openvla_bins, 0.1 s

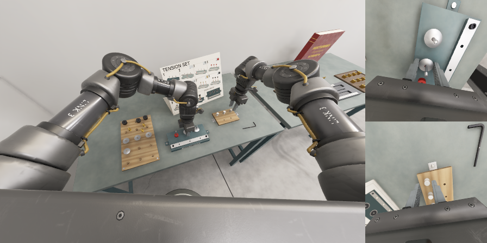R 327 -96 795, 0 59 81, 30 77 -56, 29. L 23 57 711, 0 58 81, 30 78 -56, 36. Base. Camera 645, 0 -59 -81

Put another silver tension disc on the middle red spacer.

128 128 128 128 128 128 67 128 128 128 128 128 128 115 128 128 128
